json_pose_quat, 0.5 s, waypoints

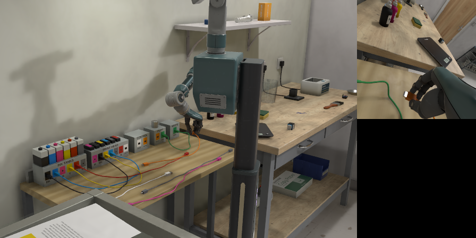R 211 -307 83, 1 -11 -99, -73 -68 7, 7, tips 14 35 124, 23 59 126, 4 55 125, -10 43 56, -22 42 51. Base. Camera -288 1610 746, 28 -92 -29, -96 -29 2
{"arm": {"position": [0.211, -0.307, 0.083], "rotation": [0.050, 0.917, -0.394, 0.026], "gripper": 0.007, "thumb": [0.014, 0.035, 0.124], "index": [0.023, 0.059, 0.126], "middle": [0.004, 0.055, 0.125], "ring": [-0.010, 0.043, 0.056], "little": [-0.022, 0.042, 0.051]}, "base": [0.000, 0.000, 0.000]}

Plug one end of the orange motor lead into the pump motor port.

{"arm": {"position": [0.319, -0.253, 0.069], "rotation": [0.053, 0.958, -0.281, 0.026], "gripper": 0.000, "thumb": [0.019, 0.065, 0.111], "index": [0.020, 0.041, 0.119], "middle": [0.005, 0.041, 0.117], "little": [-0.021, 0.041, 0.052]}}
